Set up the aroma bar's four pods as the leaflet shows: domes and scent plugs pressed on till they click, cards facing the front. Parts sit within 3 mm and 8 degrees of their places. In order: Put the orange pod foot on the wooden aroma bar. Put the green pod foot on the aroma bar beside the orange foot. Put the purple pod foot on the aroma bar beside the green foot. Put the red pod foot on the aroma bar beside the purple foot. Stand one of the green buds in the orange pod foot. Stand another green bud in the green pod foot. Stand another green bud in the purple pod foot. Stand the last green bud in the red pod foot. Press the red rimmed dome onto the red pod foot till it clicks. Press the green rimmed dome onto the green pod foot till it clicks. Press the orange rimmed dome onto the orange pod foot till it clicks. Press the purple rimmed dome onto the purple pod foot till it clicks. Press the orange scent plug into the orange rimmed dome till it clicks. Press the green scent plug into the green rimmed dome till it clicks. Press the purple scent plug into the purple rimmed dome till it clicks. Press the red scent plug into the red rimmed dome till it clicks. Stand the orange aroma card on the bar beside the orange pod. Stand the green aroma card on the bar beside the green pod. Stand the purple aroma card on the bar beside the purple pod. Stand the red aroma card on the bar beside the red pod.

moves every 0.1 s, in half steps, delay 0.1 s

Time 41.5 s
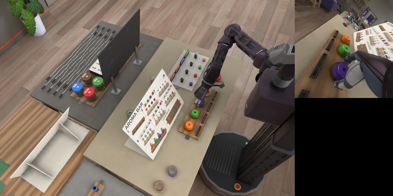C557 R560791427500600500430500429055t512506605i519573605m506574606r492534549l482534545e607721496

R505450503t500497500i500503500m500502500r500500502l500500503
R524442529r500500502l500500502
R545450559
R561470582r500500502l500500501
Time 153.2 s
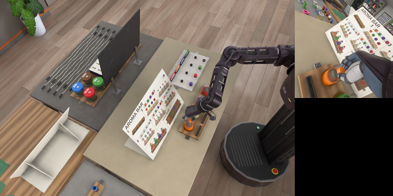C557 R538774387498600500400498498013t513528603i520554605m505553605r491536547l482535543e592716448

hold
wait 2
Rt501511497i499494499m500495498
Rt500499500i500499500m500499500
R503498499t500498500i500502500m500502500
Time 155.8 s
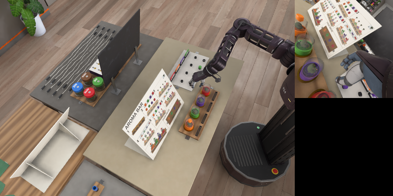C557 R554772446498600500400498498032t513517605i520561606m505561605r491534556l482532550e616713498

R533514604e579508553
R532514606501502498500e582502547
R532514606
R532516606
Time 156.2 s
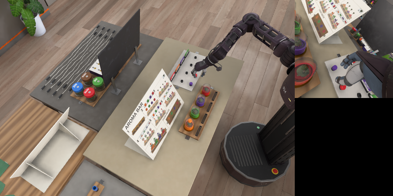C557 R560775468499600500400499499032t513517605i520561606m505561605r491534556l482532551e633715510

R534516607
R533520604
R530528600
R524536580501500498500
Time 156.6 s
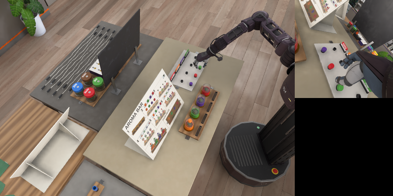C557 R567779490499600500400499499032t513517605i520561606m505561605r491534556l482532551e648718517

R515540547
R507534519
R501518503500500500500
R501506498
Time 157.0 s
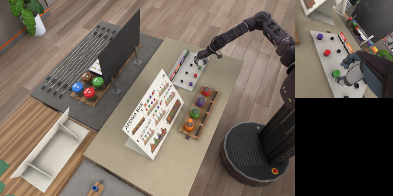C557 R569787500500600500400500499032t513517605i520561606m505561605r491534556l482532551e653719518

hold
hold
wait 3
R497498496
hold
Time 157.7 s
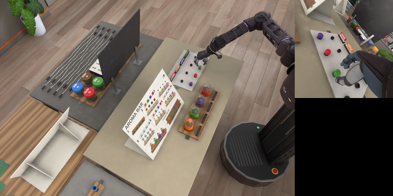C557 R569787500500600500400500499032t513517605i520561606m505561605r491534556l482532551e653719518

hold
hold
R501510498t500505499i500498500m500499500
R499522497t500512497i500494499m500495499r500500498l501501498
R499526497t500505499i500497500m500498500r500500499l500500499
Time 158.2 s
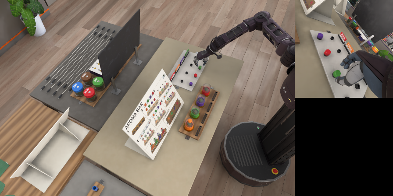C557 R569788499500600500400500499031t513518605i520561606m505561605r491534556l482532551e652719518

R499522497t501511498i499494499m500495499r500500498l500500498
R501514498t500495501i500502500m500501500r500500501l500500501
Rt500494501m500501500
Rt500493501m500502501
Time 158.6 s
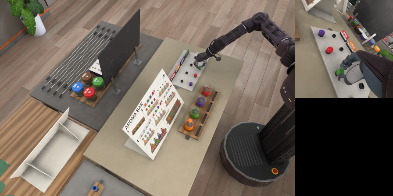C557 R569792499500600500400500499019t513525603i519556605m505557604r492534554l482533549e651720517

Rt500502501i500496501m500497501
Ri500496500
Rt500505500i500495500m500495500
Rt500506500i500494500m500495500
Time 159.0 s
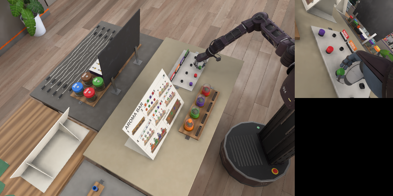C557 R569792499500600500400500499021t513522605i520556606m505557605r492534555l482533550e650720517

Rt500503500i500497500m500497500
Rt500508498i500497499m500497499l500500499
Rt501517494i499494497m500494497r500500498l500500498
Rt503526489i498489495m499489494l501500498
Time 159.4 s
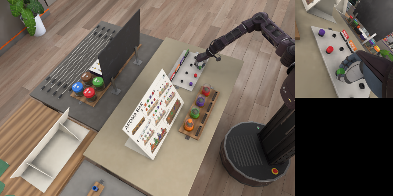C557 R569792499500600500400500499016t513525605i520553606m505553606r492534555l482533550e650720517

Rt503524490i498489496r500500497l501500498
Rt502524490i498487496m499488495l501501498
Rr500500498
Rr500500498l500500498
